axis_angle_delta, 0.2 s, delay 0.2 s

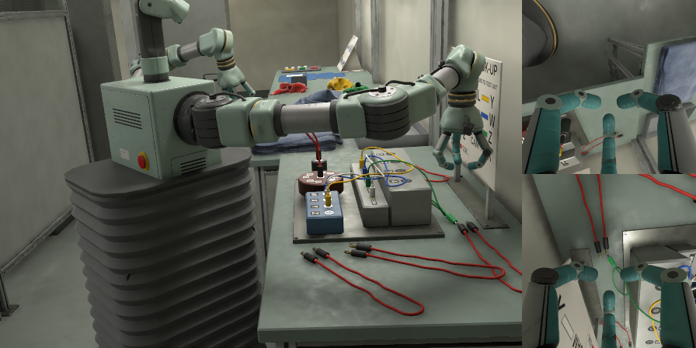R 504 -531 159, 0 0 -100, -20 98 0, 35, tips 0 -26 132, 22 13 133, -22 13 132. L 475 289 228, 26 5 -97, 33 94 13, 25, tips 0 21 133, 18 -11 133, -18 -10 132. Base. Camera -616 -1217 561, 58 76 -29, 77 -63 -8

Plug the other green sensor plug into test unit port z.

right position: 2.1 2.0 -8.4; rotation: 0.03 0.05 1.00 1.0; gripper: 3.0; thumb: 0.0 0.1 0.0; index: -0.1 -0.1 0.0; middle: 0.1 -0.1 0.0
left position: 0.0 0.0 0.0; gripper: 2.6; thumb: 0.0 0.1 0.0; index: 0.0 0.0 0.0; middle: 0.0 0.0 0.0
base: 0.0 0.0 0.0
